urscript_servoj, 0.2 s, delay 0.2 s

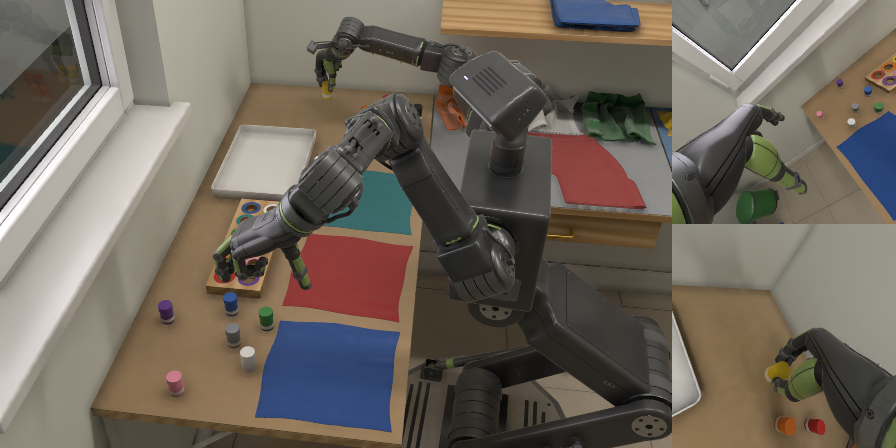R joints 102 70 -94 66 -116 72 -133, 532 -627 119, 1 -1 -100, 66 -75 1, 21, tips 15 27 124, 24 63 125, 7 64 125, -10 42 56, -22 42 51. L joints 146 -5 86 83 -109 -98 -79, 349 474 393, 0 0 -100, -100 0 0, 96, tips 15 12 123, 23 -106 124, 6 -106 125, -10 -40 66, -22 -39 60. Torso joints 224. Base. Camera 52 1250 1141, 19 -76 -62, -97 -23 -1
servoj([1.7889, 1.2282, -1.6396, 1.1466, -2.0235, 1.2501, -2.3289]) # right
rq_move(198) # right
set_thumb([0.015, 0.027, 0.124]) # right
set_index([0.024, 0.063, 0.125]) # right
set_middle([0.007, 0.064, 0.125]) # right
set_ring([-0.010, 0.042, 0.056]) # right
set_little([-0.022, 0.042, 0.051]) # right
servoj([2.5541, -0.0927, 1.5000, 1.4447, -1.8950, -1.7097, -1.3861]) # left
rq_move(0) # left
set_thumb([0.015, 0.012, 0.123]) # left
set_index([0.023, -0.106, 0.124]) # left
set_middle([0.006, -0.106, 0.125]) # left
set_ring([-0.010, -0.040, 0.066]) # left
set_little([-0.022, -0.039, 0.060]) # left
set_torso([0.224])
set_base([0.000, 0.000, 0.0000])

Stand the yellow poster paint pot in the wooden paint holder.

servoj([1.8431, 1.2283, -1.6925, 1.4004, -1.9942, 1.2800, -2.2556]) # right
rq_move(237) # right
set_thumb([0.016, 0.042, 0.120]) # right
set_index([0.023, 0.055, 0.123]) # right
set_middle([0.006, 0.058, 0.123]) # right
set_ring([-0.011, 0.042, 0.056]) # right
set_little([-0.021, 0.041, 0.051]) # right
servoj([2.5583, -0.0904, 1.4977, 1.4288, -1.8971, -1.7169, -1.3743]) # left
set_little([-0.021, -0.039, 0.060]) # left
set_torso([0.220])
set_base([0.000, 0.000, -0.0001])
